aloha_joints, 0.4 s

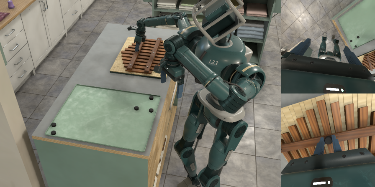R joints 99 121 -116 65 97 -60 -15, 77 -779 67, 14 -14 -98, -68 -74 0, 25. L joints 115 31 -75 94 -64 115 -108, 398 123 447, 0 0 -100, 0 -100 0, 110. Torso joints 482. Base. Camera 1030 1013 1297, -37 -68 -63, -87 49 -1
[2.012, 0.539, -1.304, 1.637, -1.119, 2.009, -1.888, 1.00, 1.720, 2.120, -2.025, 1.130, 1.690, -1.048, -0.261, 0.23, 0.482, 0.000, 0.000, 0.000]

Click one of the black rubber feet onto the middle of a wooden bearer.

[2.011, 0.540, -1.304, 1.638, -1.119, 2.009, -1.888, 1.00, 1.730, 2.116, -2.042, 1.122, 1.693, -1.040, -0.265, 0.36, 0.482, 0.000, 0.000, 0.000]
